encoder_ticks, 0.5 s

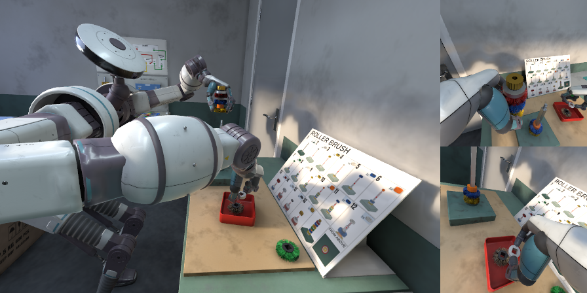R joints -18 100 54 117 107 -50 -8, 637 -334 900, -9 11 -99, 76 65 1, 14, tips 24 34 133, 26 82 135, 9 55 84. L joints 135 56 -67 133 82 -75 92, 591 47 1125, 0 -53 -85, -100 1 0, 47, tips 21 -24 153, 30 -92 155, 6 -92 154. Torso joints 284. Base. Camera 494 -872 1262, 11 94 -33, 99 -10 5
1842,3188,2659,3385,3271,1478,1961,14,24,34,133,26,82,135,9,55,84,3581,2683,1290,3560,2978,1197,3092,47,21,-24,153,30,-92,155,6,-92,154,284,0,0,2048

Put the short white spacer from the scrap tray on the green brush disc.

1862,3173,2650,3272,3230,1462,2039,11,24,34,132,26,80,134,9,54,84,3582,2683,1290,3560,2978,1197,3091,32,24,-60,143,29,-68,149,6,-79,151,284,0,0,2048
